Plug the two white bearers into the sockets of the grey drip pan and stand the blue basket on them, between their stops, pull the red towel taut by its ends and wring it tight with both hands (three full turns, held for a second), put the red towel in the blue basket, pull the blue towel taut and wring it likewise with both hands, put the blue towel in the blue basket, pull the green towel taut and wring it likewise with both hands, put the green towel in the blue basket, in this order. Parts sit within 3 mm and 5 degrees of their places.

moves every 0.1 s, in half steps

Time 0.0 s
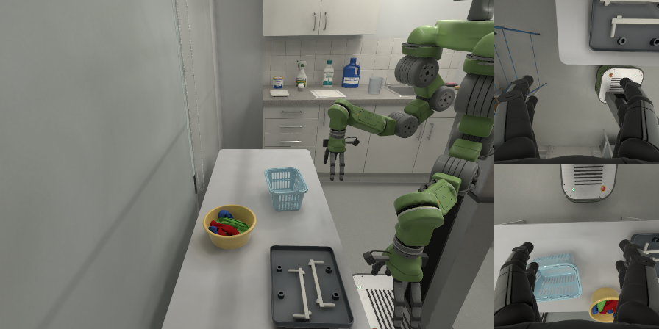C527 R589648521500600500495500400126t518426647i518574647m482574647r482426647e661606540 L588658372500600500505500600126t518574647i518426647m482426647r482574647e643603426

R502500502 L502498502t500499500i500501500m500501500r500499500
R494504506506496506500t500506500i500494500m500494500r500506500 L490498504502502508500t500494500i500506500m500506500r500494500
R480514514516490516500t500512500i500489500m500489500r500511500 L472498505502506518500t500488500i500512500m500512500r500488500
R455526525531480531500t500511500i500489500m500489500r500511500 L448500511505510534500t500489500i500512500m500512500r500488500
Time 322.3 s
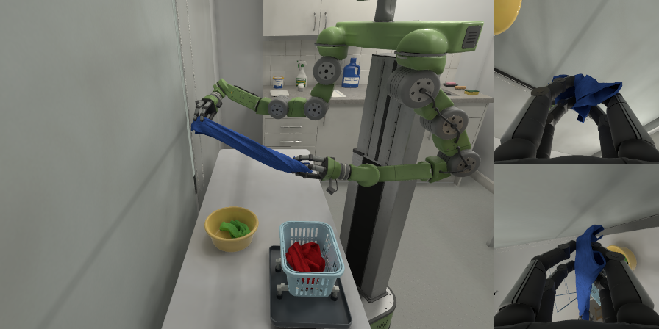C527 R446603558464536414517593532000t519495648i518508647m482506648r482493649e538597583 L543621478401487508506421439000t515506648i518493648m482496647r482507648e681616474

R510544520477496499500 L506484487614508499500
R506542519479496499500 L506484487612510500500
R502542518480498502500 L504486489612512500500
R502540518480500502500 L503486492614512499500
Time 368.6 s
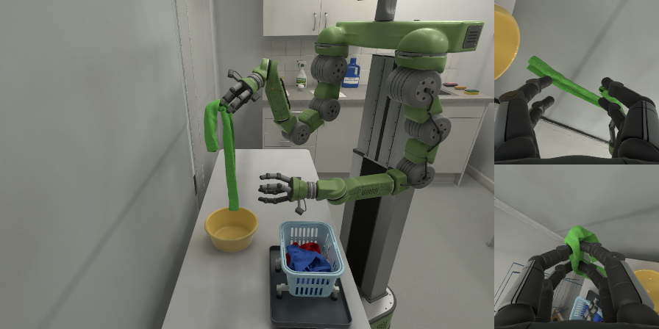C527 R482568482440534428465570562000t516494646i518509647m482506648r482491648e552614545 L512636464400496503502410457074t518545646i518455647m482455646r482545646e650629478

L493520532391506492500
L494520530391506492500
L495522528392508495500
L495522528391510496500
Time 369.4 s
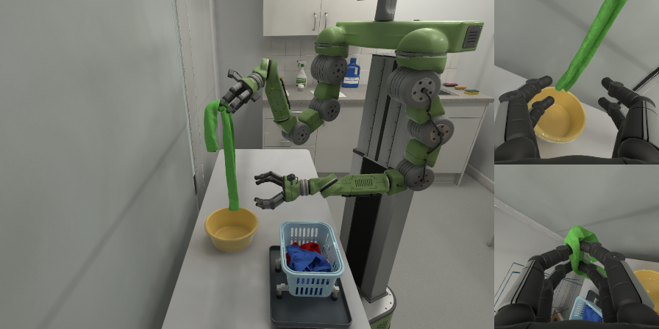C527 R482568482440534428465570562000t516494646i518509647m482506648r482491647e552614545 L509646475401513509504462593074t518545646i518455647m482455646r482545646e648629474

L499518523406514502500
L499512516428512501500
L500508513451508500500
L500504506475504500500
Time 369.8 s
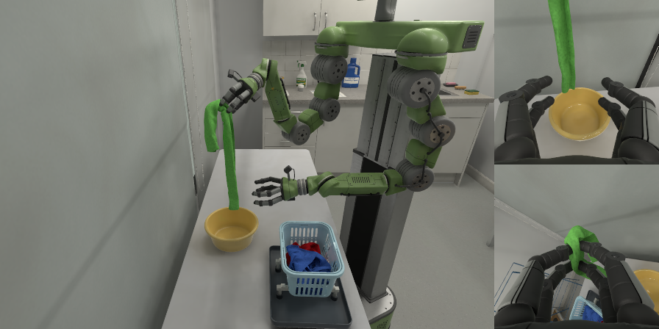C527 R482568482440534428465570562000t516494646i518509647m482506648r482491647e552614545 L508649479402517509511509599074t518545646i518455647m482455646r482545646e647629473

hold
hold
hold
hold
hold
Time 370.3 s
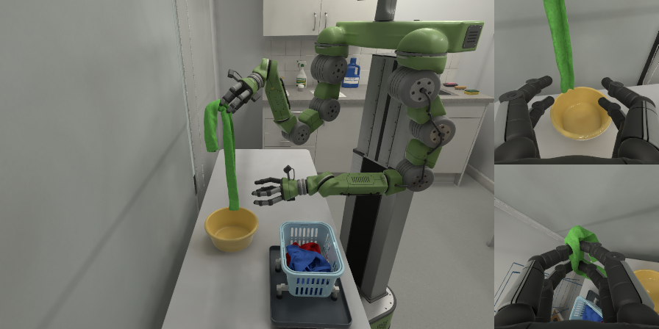C527 R482568482440534428465570562000t516494646i518509647m482506648r482491647e552614545 L508649478402517509511510599074t518545646i518455647m482455646r482545646e646629473

L482502496t500494500i500506500m500506500r500494500
L461506491500498500500t500489500i500511500m500511500r500489500
L441508486i500515499m500515499r500484499
L434510484501496498500t500499500i500501500m500501500r500499500
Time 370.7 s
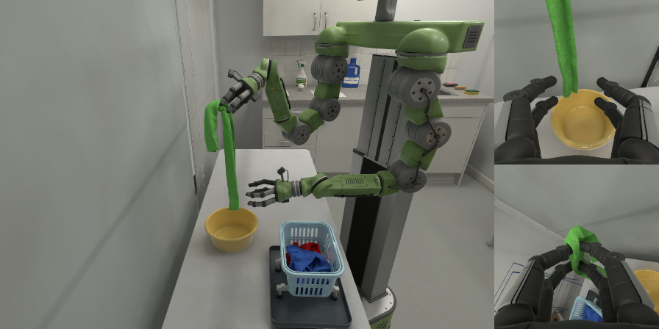C527 R482568482440534428465570562000t516494646i518509647m482506648r482491647e552614545 L501650477402517509510510599056t518536646i518464646m482464646r482536646e639631473

L439510486t500498500i500502500m500502500r500498500
L451506488501498498500
L475502493
L494498498i500501500
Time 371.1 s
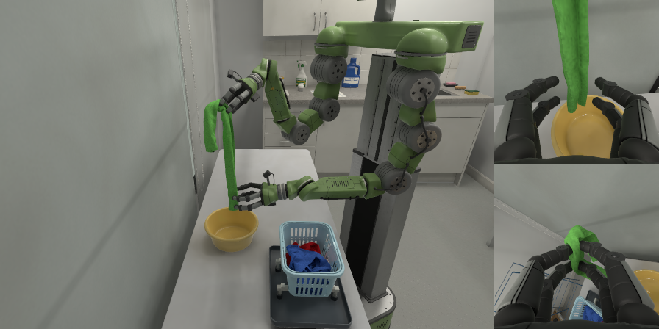C527 R481568482440534428465570562000t516494646i518509647m482506648r482491647e552614545 L490652474402518507509510599053t518535646i518465647m482465646r482535646e628632473

hold
hold
hold
hold
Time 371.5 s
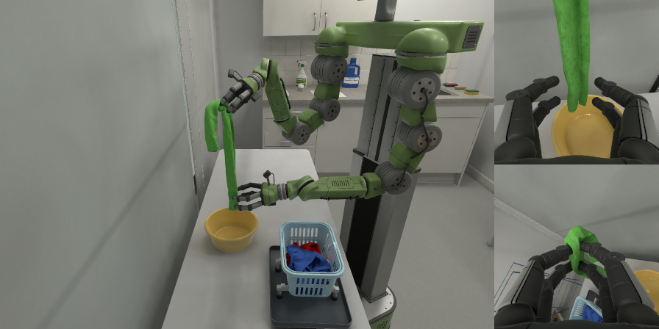C527 R482568482440534428465570562000t516494646i518509647m482506648r482491647e552614545 L490652474402518507509510599053t518534646i518466647m482466646r482534646e628632473

hold
hold
hold
hold
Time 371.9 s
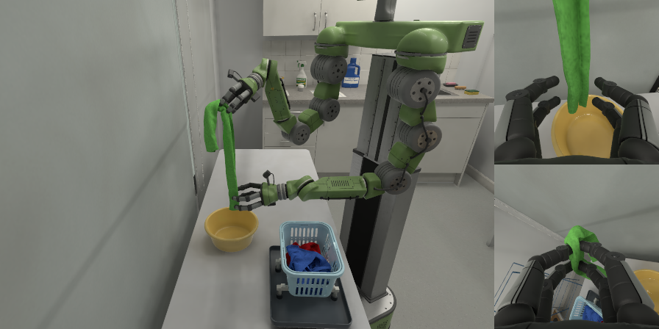C527 R481568482440534428465570562000t516494646i518509647m482506648r482491647e552614545 L490652474402518507509510599053t518534646i518466647m482466646r482534646e628632473

hold
hold
hold
hold
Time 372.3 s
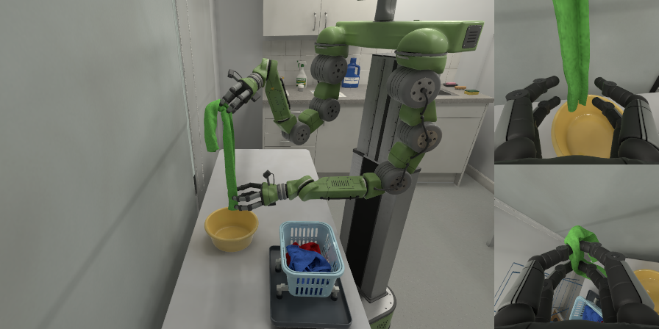C527 R482568482440534428465570562000t516494646i518509647m482506648r482491647e552614545 L490652474402518507509510599053t518534646i518466647m482466646r482534646e628632473

hold
hold
hold
hold
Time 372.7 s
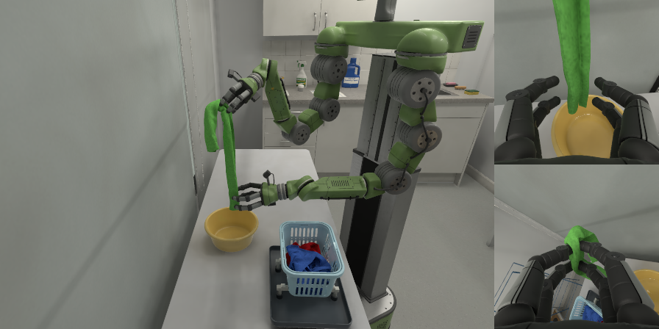C527 R482568482440534428465570562000t516494646i518509647m482506648r482491647e552614545 L490652474402518507509510599053t518534646i518466647m482466646r482534646e628632473

Lt500497500i500503500m500503500r500497500
L501494503t500495500i500505500m500505500r500495500
L501492504
L501492504t500495500i500505500m500505500r500495500
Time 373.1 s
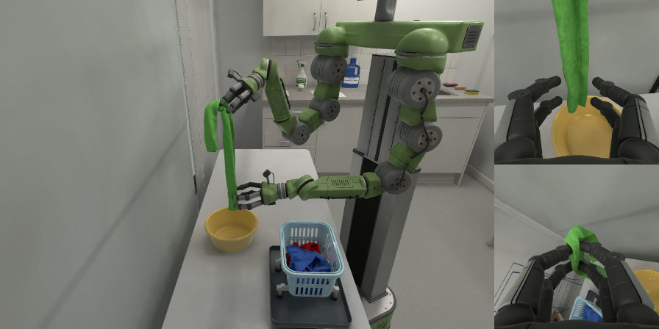C527 R482568482440534428465570562000t516494646i518509647m482506648r482491647e552614545 L490651474402518507509510599045t518530647i518469647m482469646r482531646e628632473

L501494503t500495500i500505500m500505500r500495500
L501494503t500495500i500505500m500505500r500495500
Lt500495500i500505500m500505500r500495500
Lt500495500i500505500m500505500r500495500
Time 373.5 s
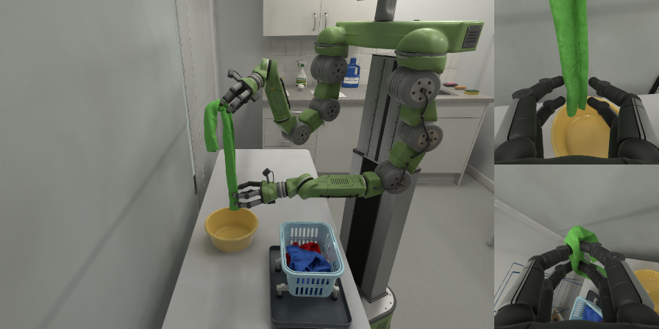C527 R482568482440534428465570562000t516494646i518509647m482506648r482491647e552614545 L489650475402518507509510599034t518525646i518475647m482475646r482525646e628631473

L504500501t500495500i500505500m500505500r500495500
Lt500495500i500505500m500505500r500495500
Lt500495500i500505500m500505500r500495500
Lt500495500i500505500m500505500r500495500
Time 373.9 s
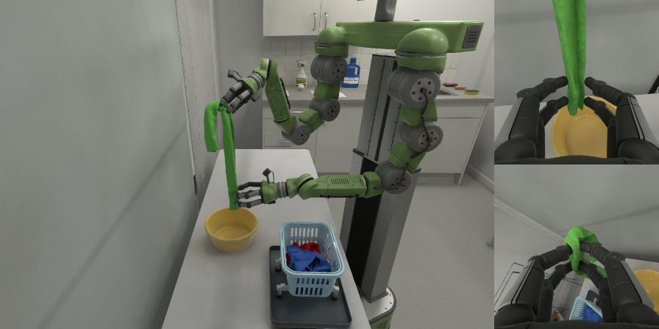C527 R482568482440534428465570562000t516494646i518509647m482506648r482491647e552614545 L490650475402518507509510599022t518518646i518480647m482480646r482520646e628631473

Lt500495500i500505500m500505500r500495500
Lt500495500i500505500m500505500r500495500
Lt500495500i500505500m500505500r500495500
Lt500495500i500505500m500505500r500495500
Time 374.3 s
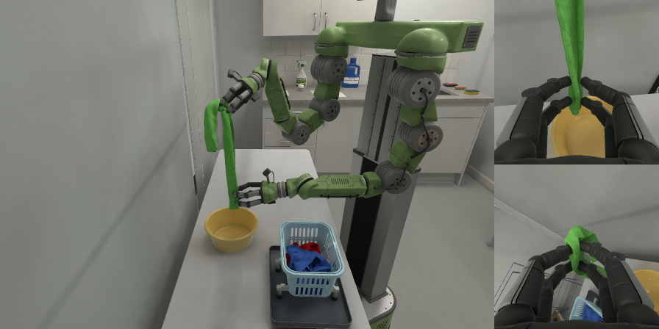C527 R482568482440534428465570562000t516494646i518509647m482506648r482491647e552614545 L490650475402518507509510599010t518512646i518486647m482486646r482514646e628631473

Lt500495500i500505500m500505500r500495500
Lt500495500i500505500m500505500r500495500
Lt500495500i500506500m500505500r500495500
Lt500494500i500507499m500505500r500495500
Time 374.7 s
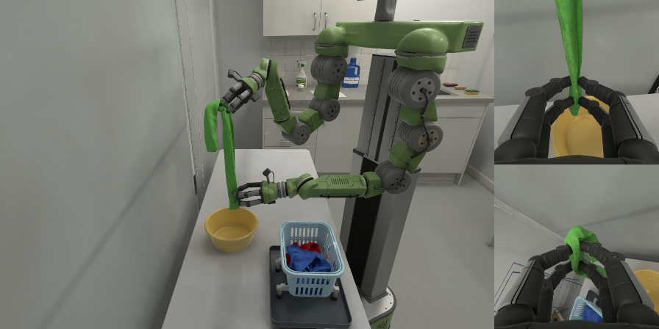C527 R482568482440534428465570562000t516494646i518509647m482506648r482491647e552614545 L490650475402518507509510599004t518509647i518488648m482490647r482510647e628631473

Lt500493499i500508499m500506500r500494500
Lt500497498i500504498m500506499r500493499
Lm500508499r500492499
Lt501487494i500518492m500515493r500485493
Lt501473485i500537478m500535477r500465477
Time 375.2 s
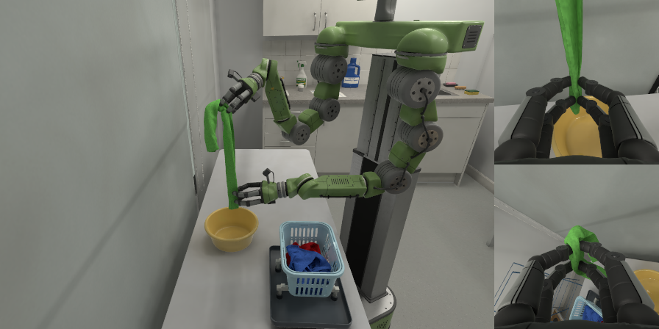C527 R482568482440534428465570562000t516494646i518509647m482506648r482491647e552614545 L490650475402518507509510599003t518508648i518489648m482492649r482508649e628631473

Lt501462473i500550459m500548457r500451457
Lt501460469i500553453m500551452r500449451
Lt501460470i500553454r500449452
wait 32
R504508499505494498500 L506508502502502494500
R505522498511486491500 L513518505502504488500
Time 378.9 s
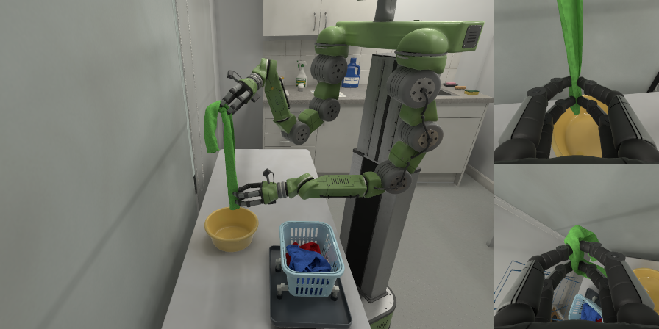C527 R482570482443537427464569563000t516494646i518509647m482506648r482491648e552614545 L490651475403521508510509599001t518507647i518489647m482492648r482508648e628631473

R503536497520476486500 L525530507504510482500
R499550496527468482500e462470500 L539540509506514477500
R492564497537462479500 L557548513510518476500
R483576500541458478500 L574552517515520480500
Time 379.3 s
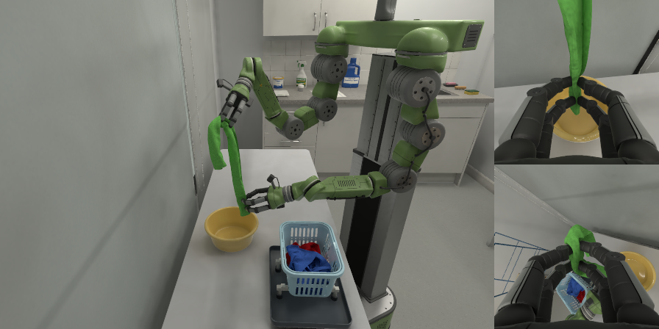C527 R481583481467560427457559568000t516494646i518509647m482506648r482491648e545608545 L500661478409535520522500598001t517507647i518490647m482492648r482508648e633631474

R475580506541458480500e465440497 L592546527524520487500e528504505
R468582512538464481500e472434497 L603536540532518492500e572502518
R464586517537472483500e473444493 L608518550543510498500i500552455m500550453
R460592518535480485500e468456487 L607502558552506501500
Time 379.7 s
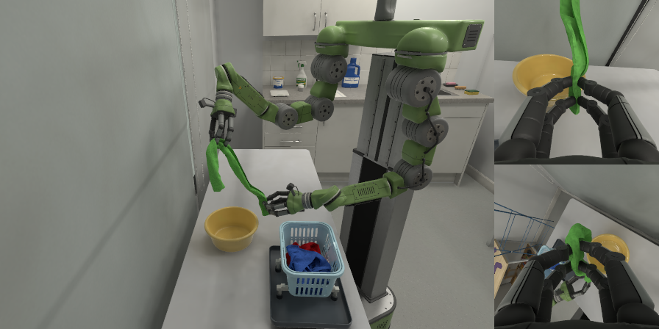C527 R475599483491579440448548570000t516494646i518509647m482506648r482491648e538596544 L519667485413534536531479593001t517507647i518490647m482493648r482508648e648630477

R459596515534494482500e468464483 L599478562565500501500
R460606512535508478500e472468478 L589460560576496501500
R465610516538520475500e470478475 L576440549578494499500
R474612521541528474500e466490469 L565428537577494499500e540486495
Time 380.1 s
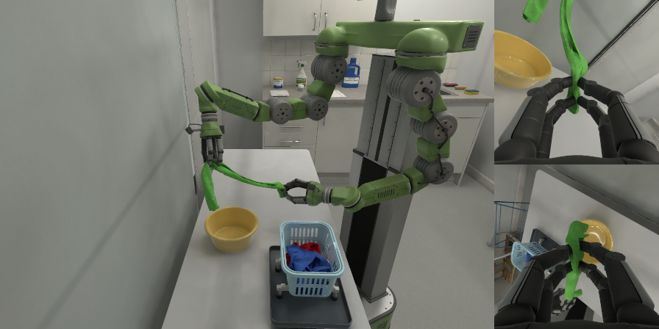C527 R467621487505592462456536582000t516494646i518509647m482506648r482491647e531589540 L538659498412512546529436571001t517507647i518490647m482493648r482508648e665625478

R490612522550528477500e471488462 L554414533567500502500e550472477
R511606518558518484500e480480449 L547410535558504503500
R537578496565496495500e497474427 L546436545556508492500
R556546473567476502500 L546462552558512480500
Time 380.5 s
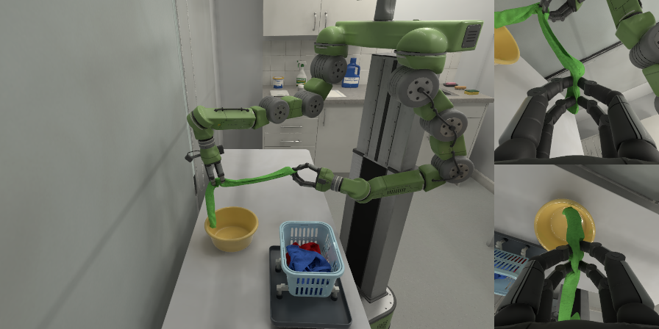C527 R469643491516599500467505594000t516494646i518509647m482506648r482491647e526584529 L548642506413493549527411536001t517507647i518490647m482493648r482508648e675619470

R553516469555468500500 L535454546563512471500
R540502482538474494500 L519430530567508470500
R516498503514492484500 L499406515562502479500
R499502523493508477500 L481392500554496489500
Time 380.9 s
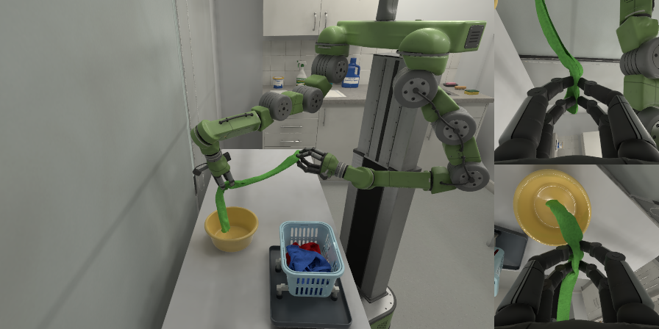C527 R477645488518593531451481585000t516494646i518510647m482506648r482491647e526577516 L552628511414486549510401490000t516507647i518490647m482493648r482508648e675616453

R493506532479520474500e458486530 L470388488547494497500
R502514526472526471500e460498541 L465390479546492503500
R513518511463534466500e463510546 L460394469545490505500m500550454e492514512
R525522496458540462500e469522553 L455400459544488507500e468522531
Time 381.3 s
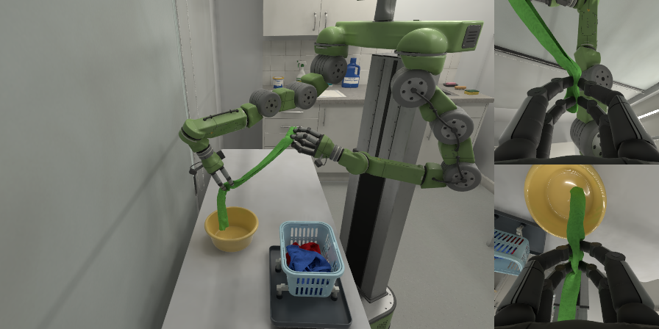C527 R479648491546589502471513595000t516494646i518509647m482506648r482491647e518576524 L543602506412470536512412455000t516507647i518491647m482493648r482508648e672618455

R533522478452548460500e481538557 L443408451543488510500e453532543
R543524462448556455500e491554556 L433418448542488512500
R542514451445562450500e504568556 L424426444538488511500
R539506448445564445500e520574551 L416436442537488510500e412538546
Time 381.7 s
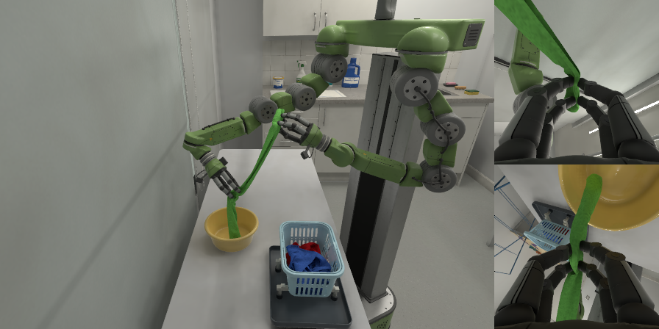C527 R487651481562561451519549585000t516493646i518509647m482506648r482491648e516586536 L529584494413455518523430432000t516507648i518491647m482493648r482508648e660625464

R534500450448564442500e537588547 L413446438532488511500
R528492455452562441500 L412452436528488510500i500551456
R521488465457558441500e554580533 L413456434525490508500
R514488477461552442500i500449455 L418458436521490507500
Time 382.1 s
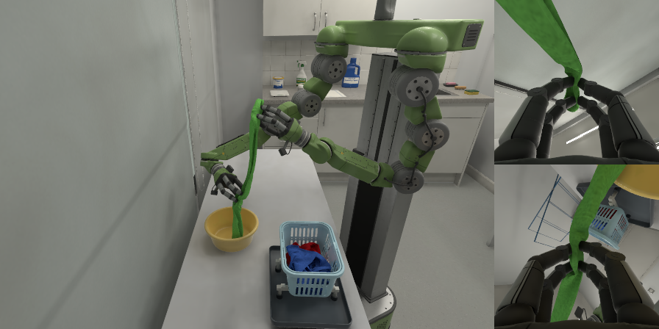C527 R491648471548514413571552548000t516493646i518509647m482506648r482491648e526603545 L510574482416446502532447421000t516507648i518491647m482493647r482508648e639631471

R510492491467542448500 L431464442517492506500
R507494498476534458500 L447472452513494505500
R506496502483524469500i500449456 L462482464510494501500
R505498504488516479500 L475488474506496500500
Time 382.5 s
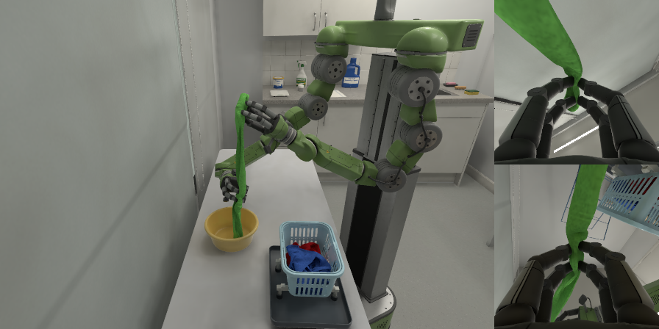C527 R491647471528489405591535523000t516493647i518508647m482506648r482491648e536612548 L499568473417444494536455418000t516507648i518491647m482493647r482508648e624630473

R503498503493508489500 L490494486
L498498493
hold
hold
hold
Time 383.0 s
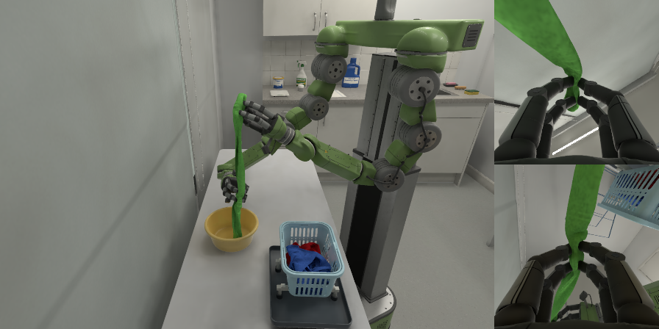C527 R491647471525487404592533520000t516493647i518508647m482506648r482491648e537613549 L498568471417444494537455418000t516507648i518491647m482493647r482508648e622629473

hold
R504498499 L504498501
hold
hold
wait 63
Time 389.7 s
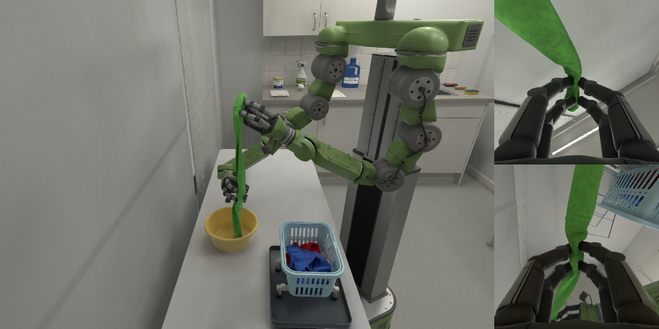C527 R491647471526487404592533520000t516493647i518508647m482506648r482491648e537613549 L498568472417444494537455418000t517507648i518491647m482493647r482508648e622629473

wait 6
Rt503532478i500455465m500456462r500544464
Rt502507493i500483489m500483487r500518487
Rt502478500i500518500m500520499r500482499
Rt502470500i500530500m500532499r500471499
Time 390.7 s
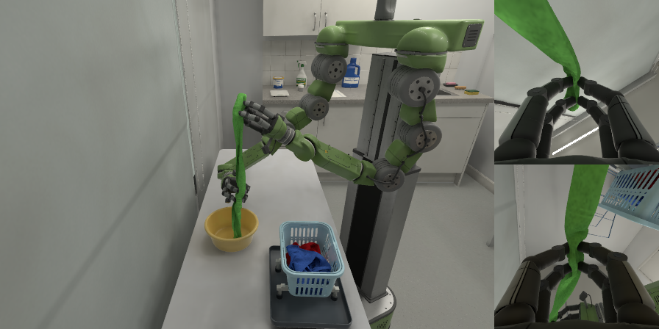C527 R491647471526487404592533520012t518483646i518511645m482511645r482487645e537613549 L498568472417444493537455418000t518507648i518490647m482493647r482508648e622629473

Rt501468500i500537501m500537500r500466500
Rt500484500i500522500m500522500r500479500
Rt500496500i500508500m500508500r500493500
Rt500502501i500500501m500500501
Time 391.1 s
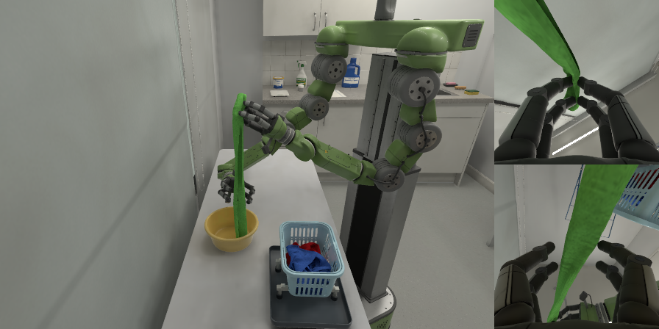C527 R491647471525487404592533520064t518460646i518540646m482539646r482460646e537613549 L498568472417444493537455418000t518507647i518490647m482493647r482508648e622629473

hold
Ri500498500m500499500r500501500
hold
hold
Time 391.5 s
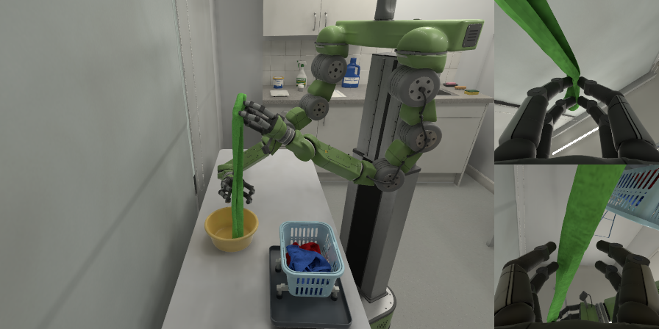C527 R491647471525487404592533520060t518462647i518538647m482538647r482461646e537613549 L498568472417444493537455418000t518507647i518490647m482493647r482508648e622629473

hold
hold
R504500499 L504492499504502501500
R504502499 L504484501510506501500
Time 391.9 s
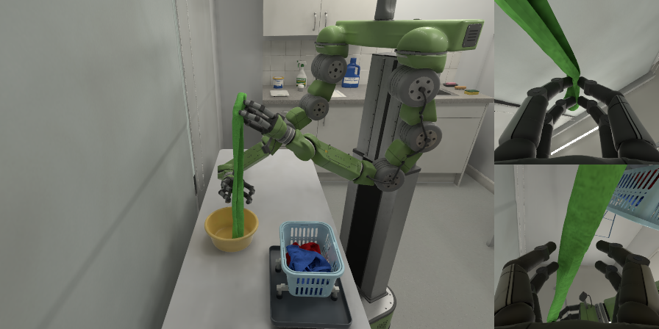C527 R491647471525486404592533520060t518462647i518538646m482538647r482461646e537613549 L498567471417444493536456418000t518507648i518490647m482493647r482508648e622629473

R502504501 L504472501520514503500
R502504501 L502460501528520503500
R504506501 L503450499535524502500
R504506501 L504442499537526502500
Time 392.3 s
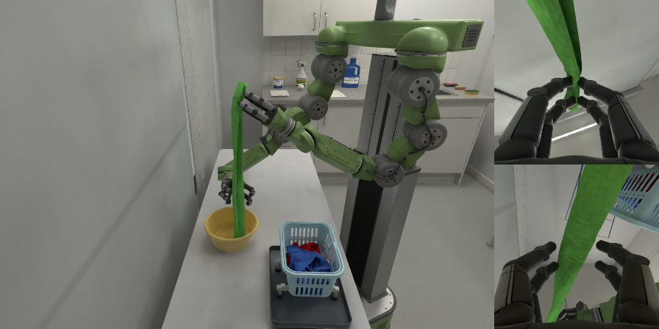C527 R491649471526486404592533520060t518462647i518538646m482538647r482461646e536613548 L498558471417444493523478405000t517507647i518490647m482493647r482508648e621625473

R502504501 L504438501535524503500
R502502501 L504438501533522503500
R503502499 L504436499529520502500
L504436499525516502500
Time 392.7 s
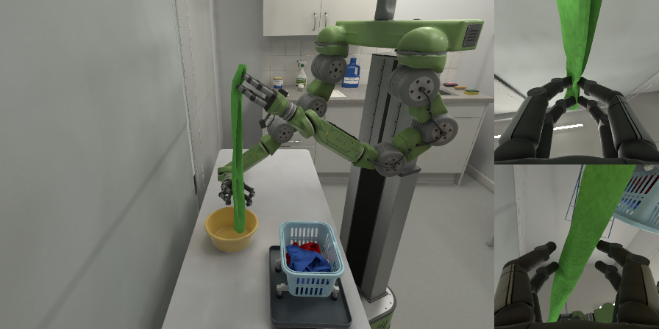C527 R491649471526486404592533520060t518462647i518538646m482538647r482461646e535613548 L498545471417444493508500400000t517507647i518490647m482493647r482508648e620614473

Re498502499 L503440499520514503500e502434501
L504446501516512501500
L504456501512508502500
L504466501510506501500
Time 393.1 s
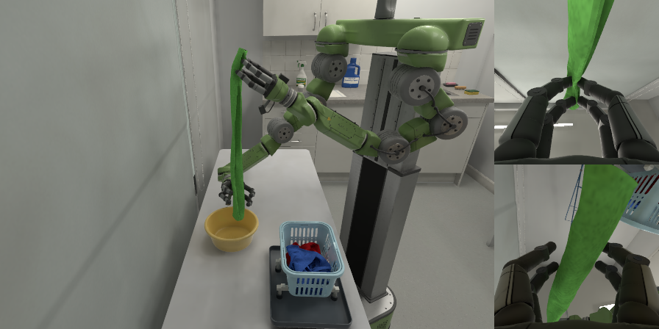C527 R491649470526486404592533520060t518462647i518538646m482538647r482461646e536613548 L498535471417444493501511401000t517507647i518490647m482493647r482508648e620602473

L504480499
L504492499
hold
hold
